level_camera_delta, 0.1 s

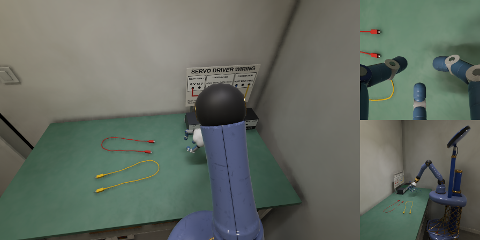R 50 646 530, -47 80 37, 64 60 -49, 38, tips 0 -27 146, 24 14 147, -24 13 147. Base. Camera 752, 0 68 73, 100 0 0

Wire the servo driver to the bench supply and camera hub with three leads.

R443500476499481500499t500501500i501500500m500499500 B500500500
